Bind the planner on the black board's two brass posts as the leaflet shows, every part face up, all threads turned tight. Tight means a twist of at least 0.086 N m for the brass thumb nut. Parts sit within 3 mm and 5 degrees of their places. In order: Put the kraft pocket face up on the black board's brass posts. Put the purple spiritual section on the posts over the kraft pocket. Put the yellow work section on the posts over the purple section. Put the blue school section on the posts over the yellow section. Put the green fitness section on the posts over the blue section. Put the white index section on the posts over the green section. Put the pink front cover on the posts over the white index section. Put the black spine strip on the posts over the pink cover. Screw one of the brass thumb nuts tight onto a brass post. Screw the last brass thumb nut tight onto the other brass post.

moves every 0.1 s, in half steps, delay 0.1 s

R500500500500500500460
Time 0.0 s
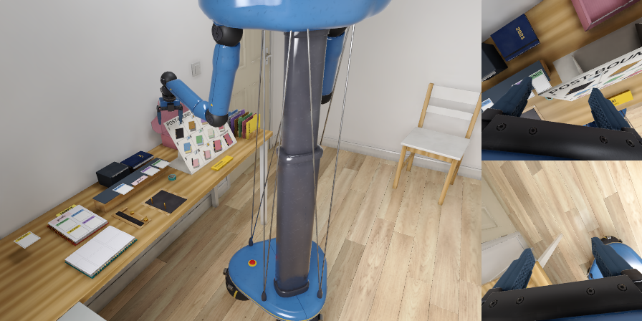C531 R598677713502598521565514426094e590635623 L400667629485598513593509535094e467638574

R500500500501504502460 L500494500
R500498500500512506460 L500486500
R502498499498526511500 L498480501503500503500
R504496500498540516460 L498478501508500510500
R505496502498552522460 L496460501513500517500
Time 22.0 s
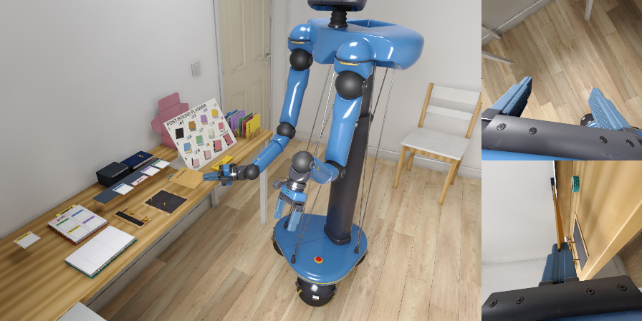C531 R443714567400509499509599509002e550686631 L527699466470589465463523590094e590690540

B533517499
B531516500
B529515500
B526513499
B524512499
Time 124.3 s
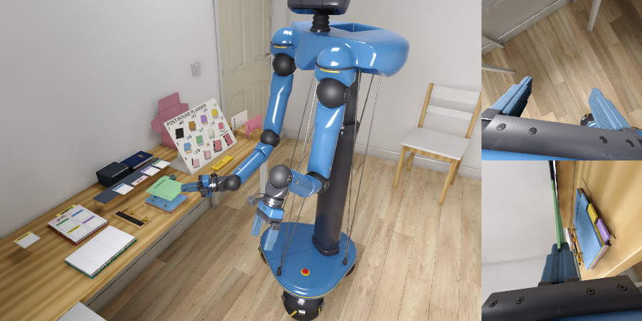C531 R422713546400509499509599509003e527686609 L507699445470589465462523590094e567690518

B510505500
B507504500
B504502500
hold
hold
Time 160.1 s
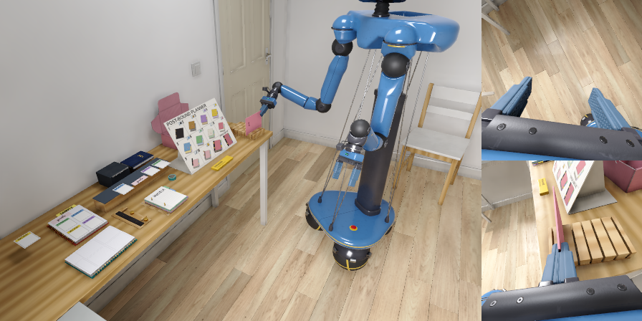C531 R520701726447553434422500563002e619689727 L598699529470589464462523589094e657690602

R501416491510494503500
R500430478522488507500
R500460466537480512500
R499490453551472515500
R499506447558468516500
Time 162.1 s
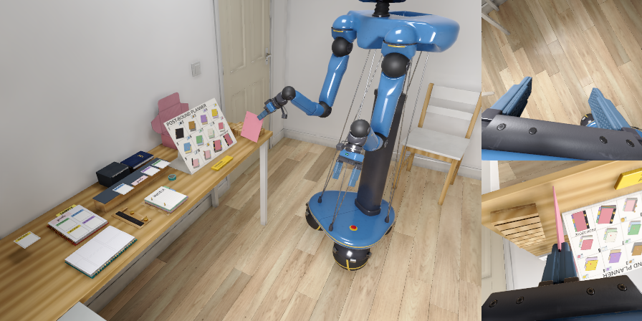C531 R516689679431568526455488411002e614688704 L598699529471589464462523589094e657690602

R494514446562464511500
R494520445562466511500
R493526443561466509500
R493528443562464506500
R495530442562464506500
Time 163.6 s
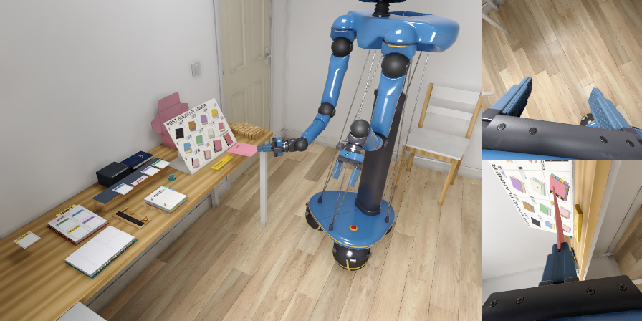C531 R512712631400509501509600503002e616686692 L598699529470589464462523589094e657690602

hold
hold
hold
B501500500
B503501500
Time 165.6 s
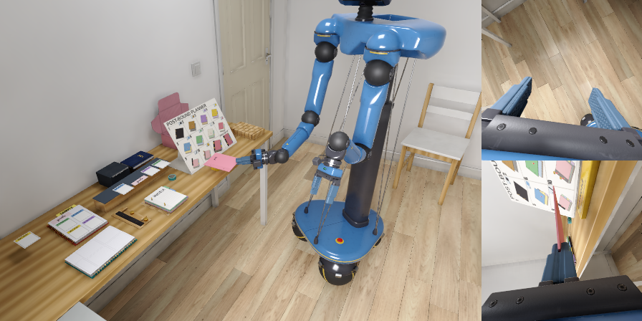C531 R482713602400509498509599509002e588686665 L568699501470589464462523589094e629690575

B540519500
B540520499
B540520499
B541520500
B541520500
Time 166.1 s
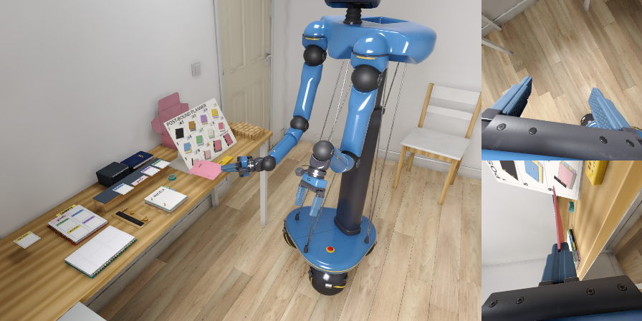C531 R463714585400509498509599509002e570686649 L549699484470589465462523590094e611690558

B540519500
B539519500
B538519500
B537518499
B535517499
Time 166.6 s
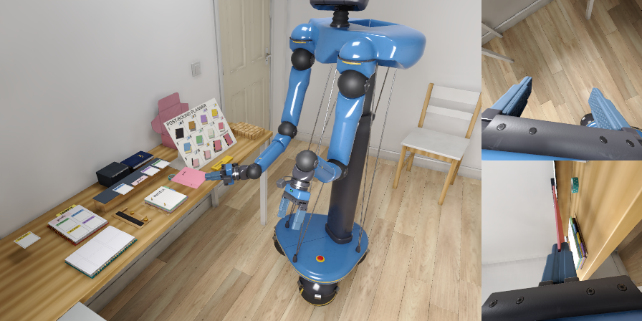C531 R446714568400509498509599509002e552686632 L531699467470589465462523590094e593690541

B534517500
B532516500
B530515500
B528513500
B526512500
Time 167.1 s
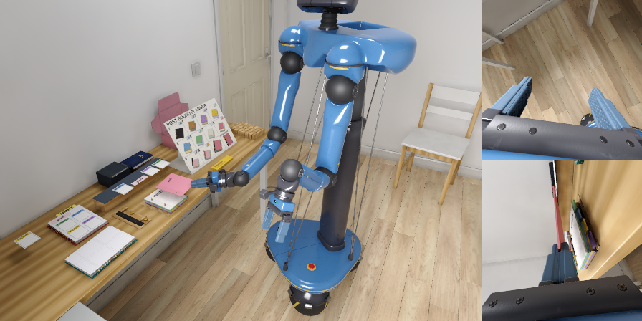C531 R431714554400509499509599509002e537686617 L517699453470589465462523590094e578690527

B523511500
B520510500
B517509500
B514507499
B511506499
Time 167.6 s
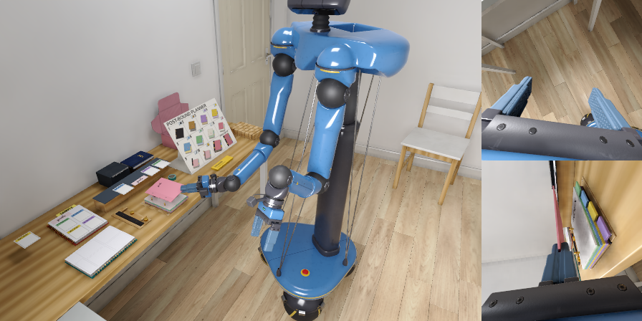C531 R421714545400509499509599509002e527686608 L507699444470589465462523590094e568690518

B508504500
B505502501
hold
hold
hold
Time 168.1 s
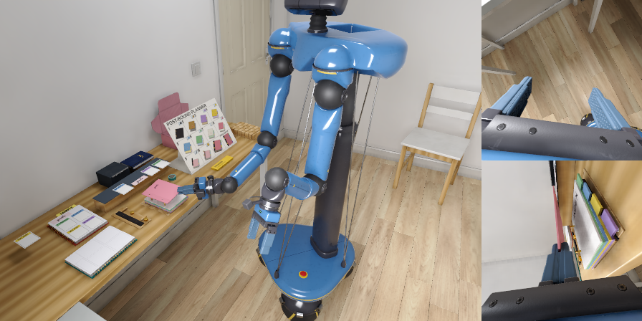C531 R419714543400509499509599509002e524686605 L505699442470589465462523590094e564690515

R503508503
R504518505
R501520504
R501518504
R501514502498502501500
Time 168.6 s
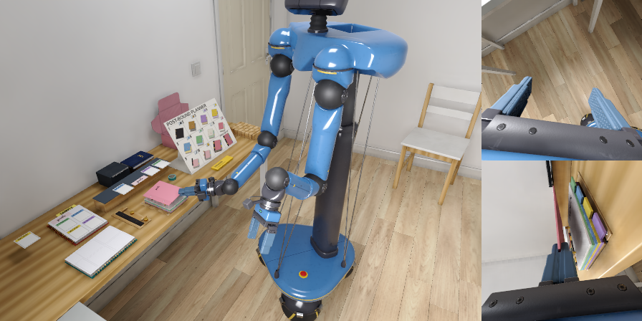C531 R420717544400509499508599509002e524686605 L505699442470589465462523590094e565690515

R501514502
R500512500500500500500
R500510500
R500506500
hold
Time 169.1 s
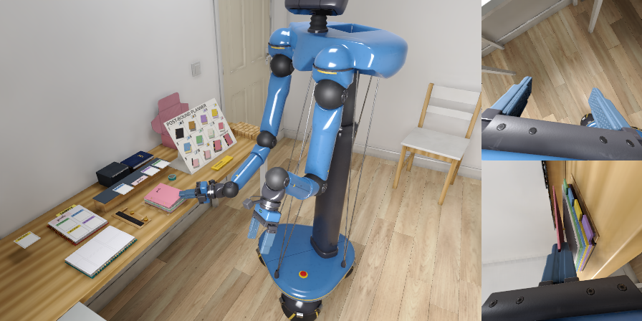C531 R420721544400509499509599509002e523685604 L505699442470589465462523590094e565690515

hold
hold
R500498500500500500510
R500498500500500500507
hold
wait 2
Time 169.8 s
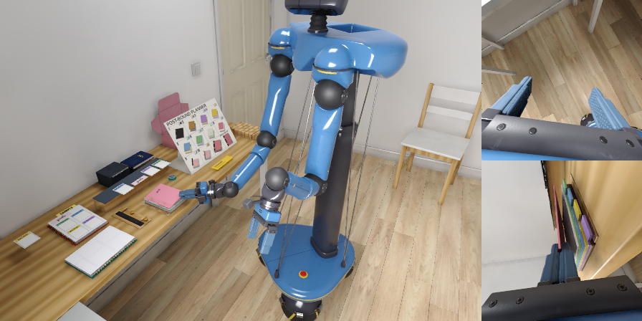C531 R420721544400509499509599509011e523685604 L505699442470589465462523590094e565690515

hold
hold
hold
R505500502
R512498504
R523496510
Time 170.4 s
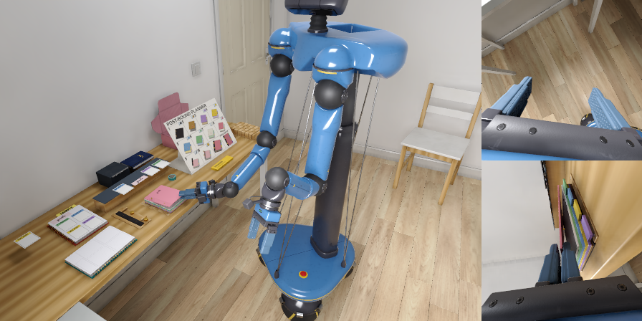C531 R420721544400509499509599509008e523685604 L505699442470589465462523590094e565690515

R536492516
R544488520
R546482521
R539468517
R527450513
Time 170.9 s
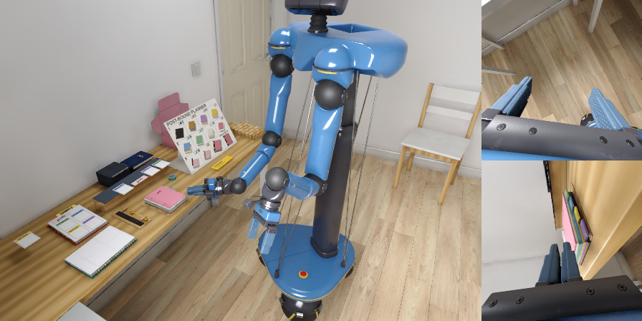C531 R430718549400509499509599509008e531689612 L505699442470589465462523590094e565690515

R515432507
R508420503
R503426501
R500446500
R500468500
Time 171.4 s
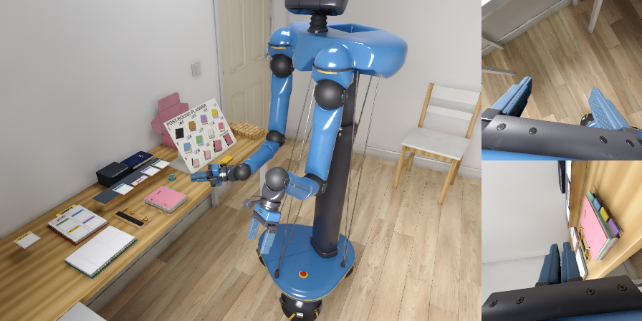C531 R434700550400509499509599509008e535690618 L505699442470589465462523590094e565690515

hold
hold
hold
hold
B502501501
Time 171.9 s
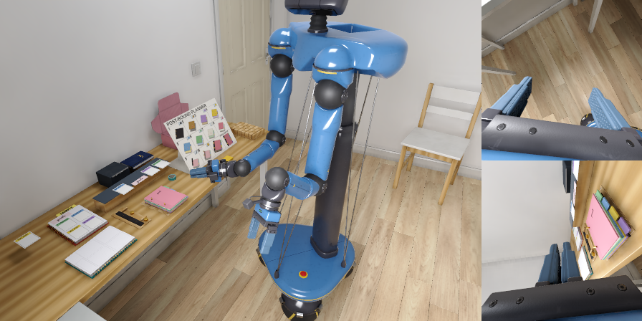C531 R434696550400509499509599509008e535690619 L505699442470589465462523590094e565690515

B505502504
B510504508
B516506512
B521508516
B525510519
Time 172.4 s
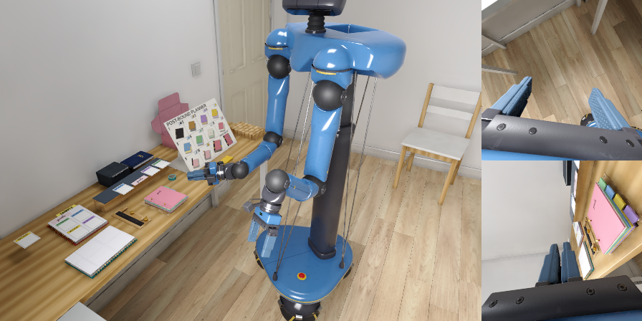C531 R431696543400509496508599509008e531690615 L505698437471589464459523588094e563690512

B529512522
B532514525
B534515528
B536516529
B538516530
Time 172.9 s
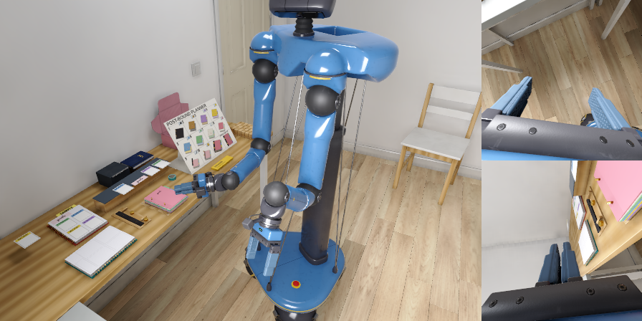C531 R421696516401509487507599510008e515690599 L505699418475589461451523584094e556690499

B539516530
B538516530
B537516529
B536515528
B533514526
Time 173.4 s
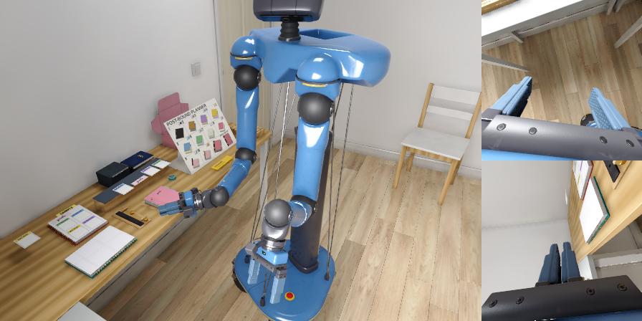C531 R413696483403509476506599511008e497690576 L507699395480589459442523578094e549690482

B530512524
R501498502 B527511521
B523509518
B518507514
B513505510
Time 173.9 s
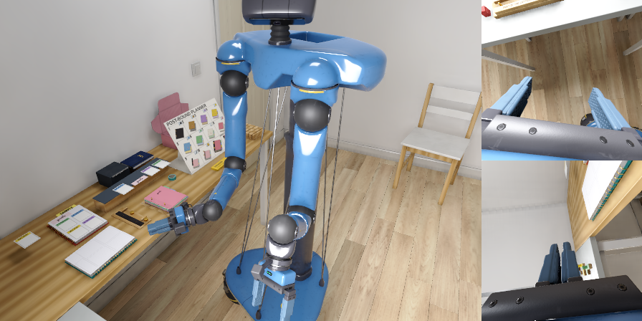C531 R409696459406509468506599511008e485690557 L511699379483589457436523573094e545690468

B507503506
B502501503
hold
hold
hold
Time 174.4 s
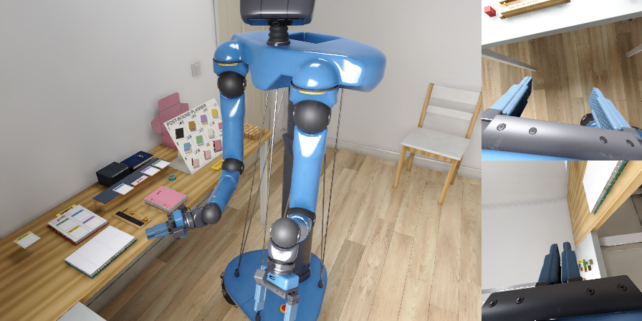C531 R410696455406509466505599511008e482690553 L512699376484589457434523572094e544690465

hold
hold
R500494500 L500496500
R501482502e500484500 L501482502e500484500
R501468502e500466500 L501466502e501466502
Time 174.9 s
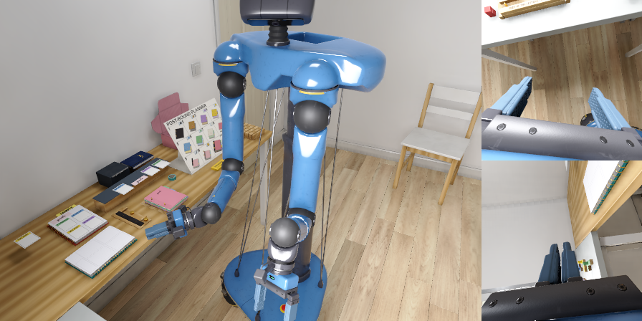C531 R409695455406509466505599511008e482690553 L512698376484589457434523572094e544690465

R500456500e500458500 L500456500e500458500
R500448500e500460500 L500448500e498458494
R500452500e500460500 L500452500e498460494
R500462500e500460500 L500462500e500460500
R500462500e500460500 L500462500e501460502
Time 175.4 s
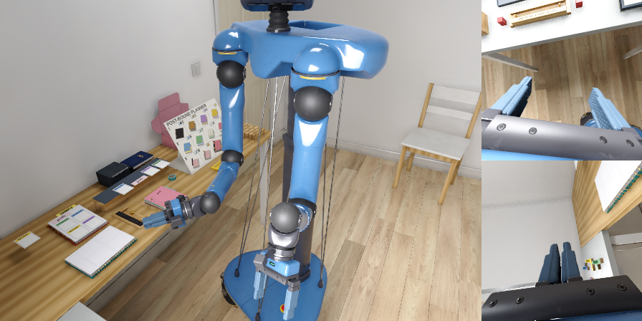C531 R409683455406509466505599511008e482680553 L512685376484589457434523572094e544679464

R500460500e500460500 L500460500e500460500
R501460502e500460500 L500460500e500460500
R501460502e500460500 L501460502e501460502
R500466500e500460500 L500466500e501460504
R500480500e500468500 L500480500e503468507
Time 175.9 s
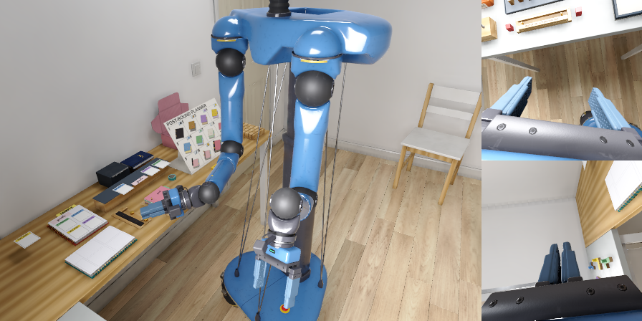C531 R409672455406509466505599511008e482669553 L512674376484589457434523572094e544668464

hold
hold
hold
hold
hold
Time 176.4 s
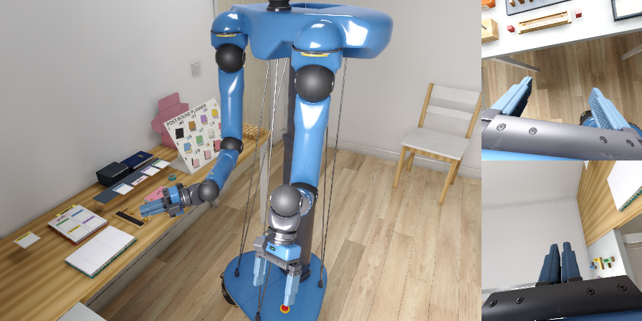C531 R409671455406509466505599511008e482664553 L512673376484589457434523572094e544664465

R492504507506502500523
R480514516515506499500
R466528530526512494500
R454540543536516493500
R442552556545518489500
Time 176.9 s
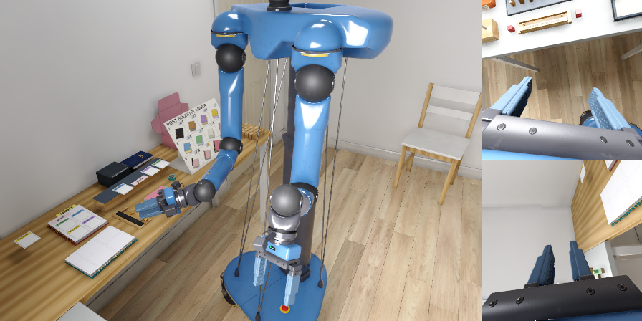C531 R404675460405516474509596525031e481664552 L512673376484589457434523572094e544664465

R436560567554520486500
R439562577559518482500
R443564582560518477500
R449564586560516473500
R456562587558512467500
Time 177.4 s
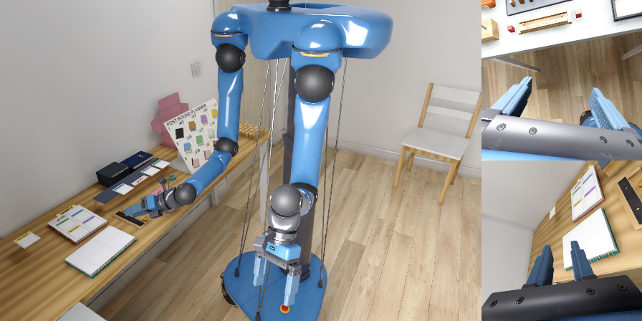C531 R387692480407538505531567567031e477663549 L512673376484589457434523572094e544664465

R466562590557510463500
R472558588553508460500
R480548576544506464500
R488538563535504469500
R492526546525502475500
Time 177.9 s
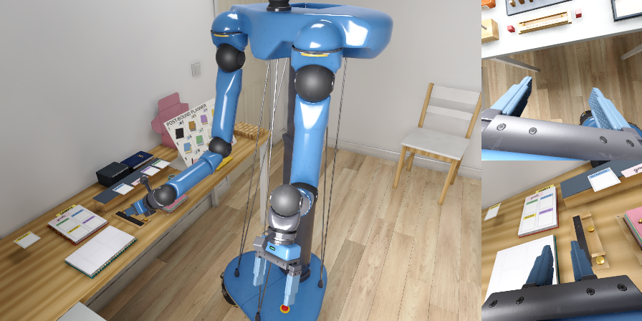C531 R379708503425557535551514585031e470662546 L512673376484589457434523572094e544664465

R496516529515502484500
R499506515508502493500
hold
hold
hold
R499510503
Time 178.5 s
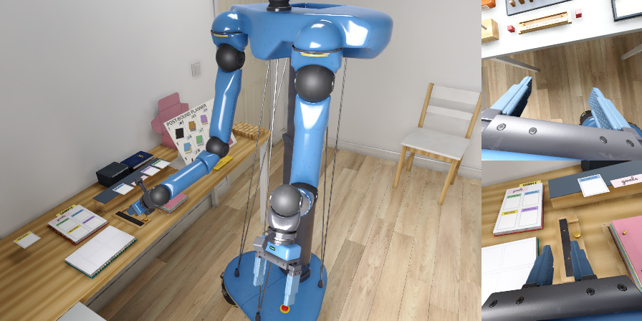C531 R378711509432560542553500585031e468661545 L512673376484589457434523572094e544664465

R497522508
R490534512
R485542516
R482542520
R481536518
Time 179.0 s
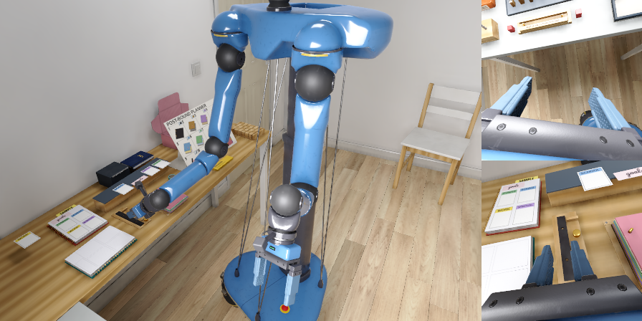C531 R376718511432560542553500585031e466661545 L512673376484589457434523572094e544664465

R483524513
R485516510
R483514511
R481516512
R484514508
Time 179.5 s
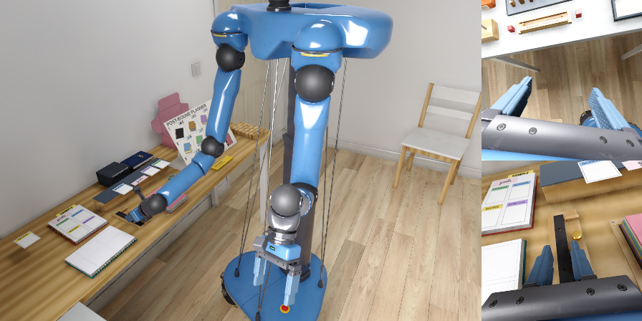C531 R371726515432560542553500585031e462659543 L512673376484589457434523572094e544664465

R490508506
hold
R501500502
R501500502500498500469
R500500500
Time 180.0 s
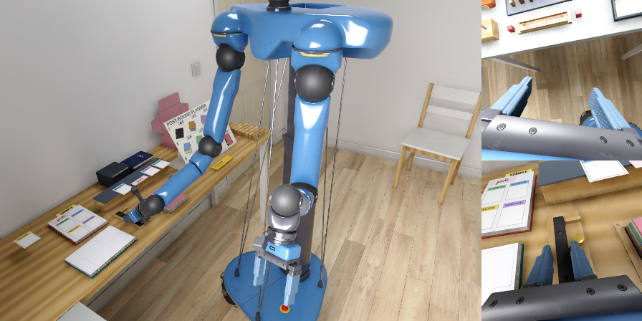C531 R368728517432560542553500585031e460659543 L512673376484589457434523572094e544664465

hold
hold
hold
hold
hold
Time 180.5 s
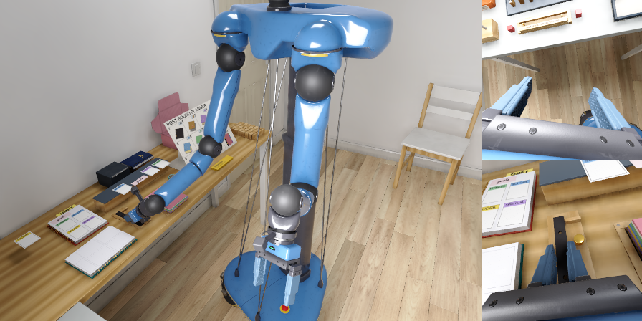C531 R368728517432560542552500585021e461659543 L512673376484589457434523572094e544664465

hold
R501492502
R501480502
R503458503
R509442507
R525442520
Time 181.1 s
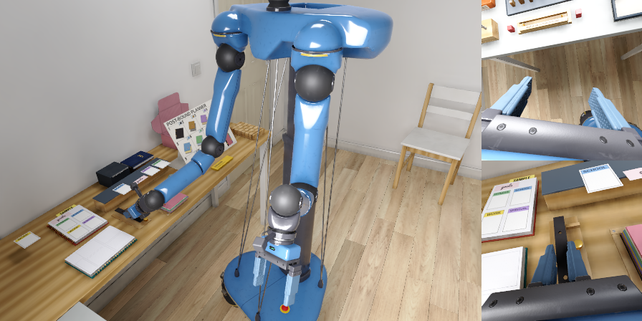C531 R369721517432560541552500586021e463660545 L512673376484589457434523572094e544664465

R544452537
R563470553
R576488565
R583498571
R581502567
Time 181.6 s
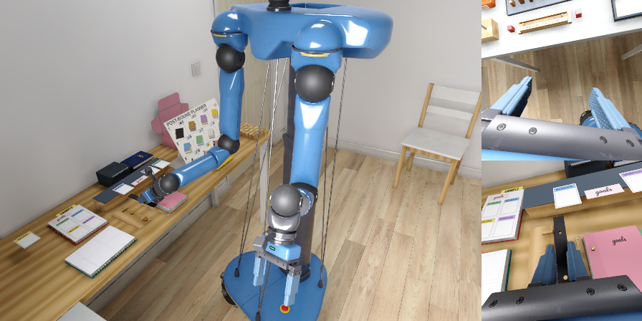C531 R385712530432560541552500586021e479665560 L512673376484589457434523572094e544664465

R566508556
R548514542
R528514523
R512514510
hold
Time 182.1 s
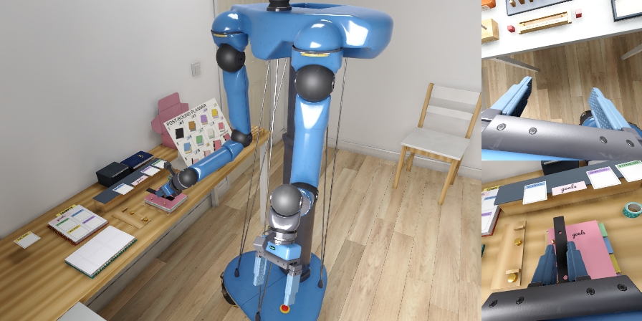C531 R399715542431560541552500585021e493665575 L512673376484589457434523572094e544664465

hold
hold
hold
R496502495
R491506486
R488510479
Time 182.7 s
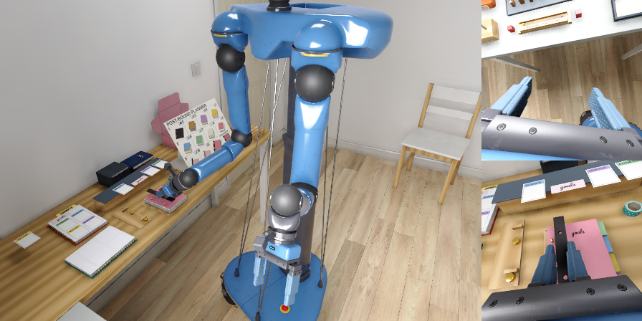C531 R399716542432560542552500585021e492665574 L512673376484589457434523572094e544664465

R487512477500502500500
R490510485
R495508493
R500508500
R500508500
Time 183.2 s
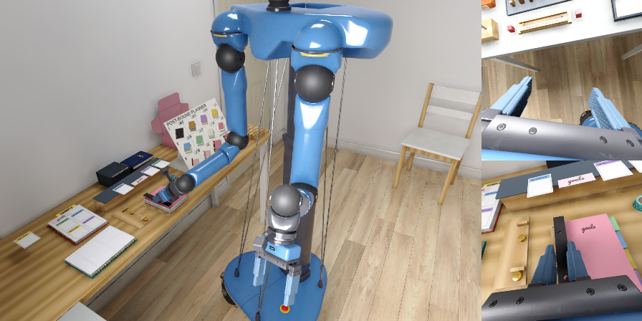C531 R396719537432560542553500585021e488665570 L512673376484589457434523572094e544664465

R501508502
R499510503 L500500500
R501508502
R503510501
R502512499
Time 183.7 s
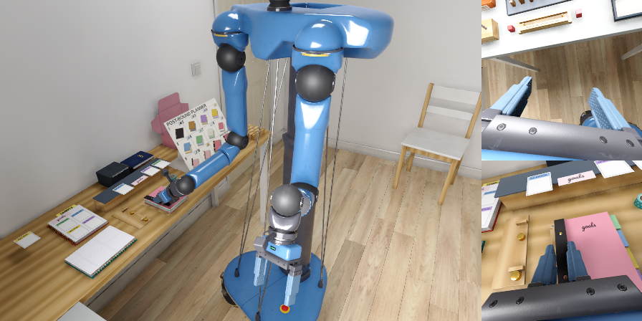C531 R396720537431559542553500585021e488665570 L512673376484589457434523572094e544664465

R499512498
hold
R498514501
R499514503
R500516504
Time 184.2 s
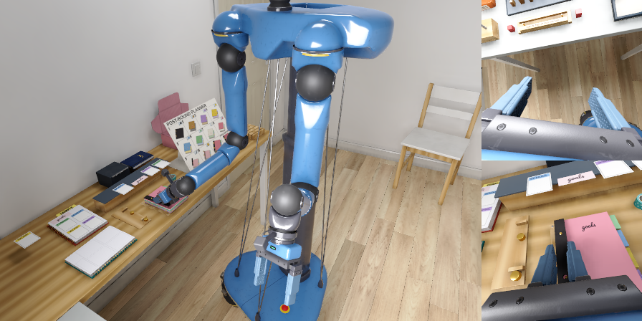C531 R396720537431559543553500585021e488665569 L512673376484589457434523572094e544664465

R499516503
R500516500
R500516500
hold
hold
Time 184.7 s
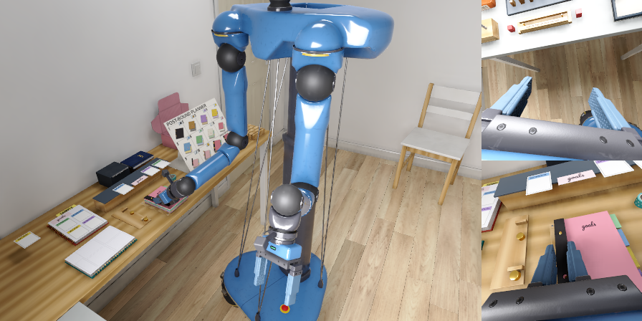C531 R396721537431559543553500585021e488665569 L512673376484589457434523572094e544664465

R499506503
R499500503
R500498500
hold
R501500497
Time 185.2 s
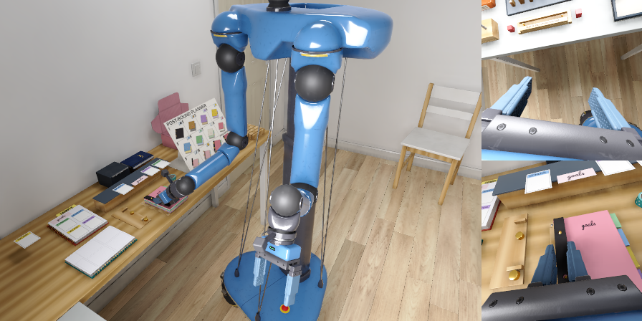C531 R396721537432560542553500585021e488666570 L512673376484589457434523572094e544664465

hold
R499500498
R497500499
R498500501
R499500503
R500504500
R500508500
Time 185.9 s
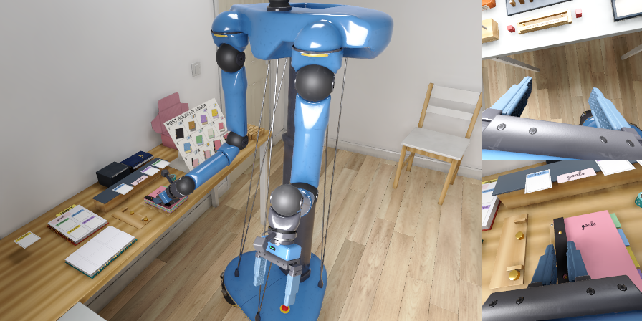C531 R396721537432560542553500585021e488666570 L512673376484589457434523572094e544664465

R500508500
R500506500
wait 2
R500500500
R500498500499498498500
hold
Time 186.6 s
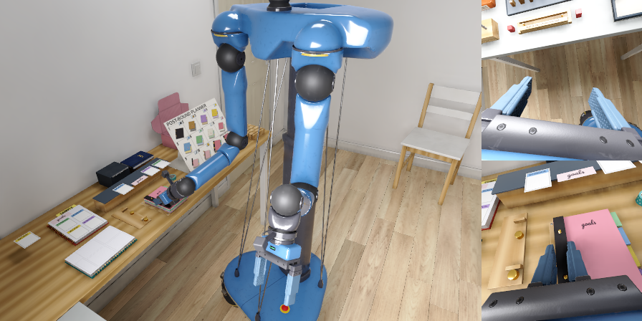C531 R396722537432559542553500585021e488666569 L512673376484589457434523572094e544664465

R500498500500498500511
hold
hold
hold
hold
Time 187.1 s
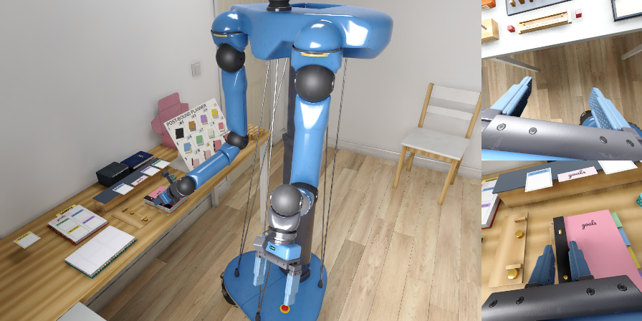C531 R396722537431560541552500586032e488665570 L512673376484589457434523572094e544664465

hold
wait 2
R504492499
R503484497497502499494
R494478496493506494500
R481474495487512488500
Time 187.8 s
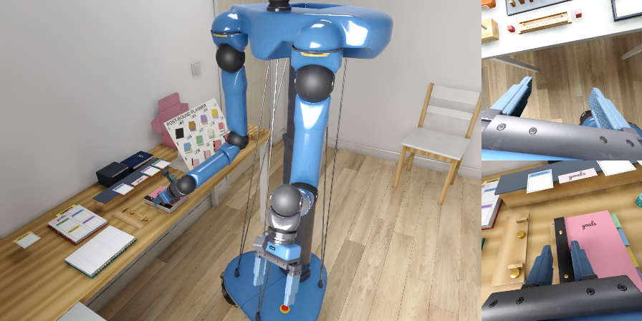C531 R396720537432561541552501586032e488665570 L512673376484589457434523572094e544664465

R462482489474522478500
R446494487462532467500
R439504481456538463500
R439508474455538461500
R438506472453538460500
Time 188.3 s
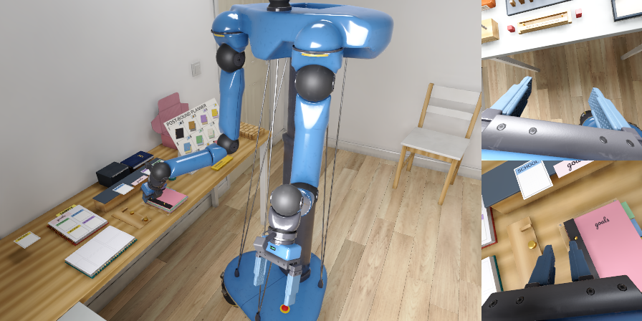C531 R385717533458584534572508569026e475665560 L512673376484589457434523572094e544664465

R441504473453538460500
R449510474459532466500
R460516479468526474500
R476516488481516484500
R492514495491508493500
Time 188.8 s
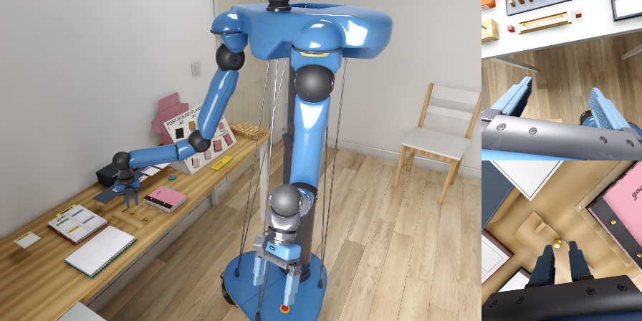C531 R370720527497600504592501540026e447656552 L512673376484589457434523572094e544664465

R499508498
hold
hold
hold
R500506500
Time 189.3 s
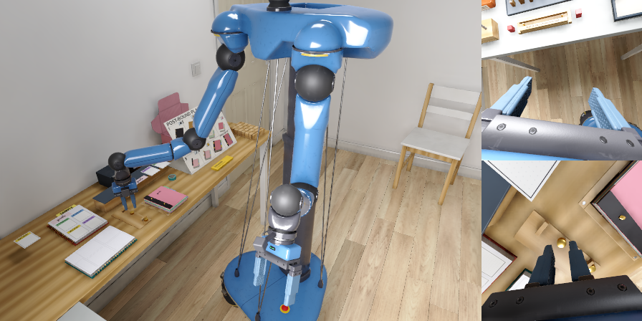C531 R369722526500600500593500537026e443654552 L512673376484589457434523572094e544664465

R500514500
R500520500
R502524499
R502524499
R500522500
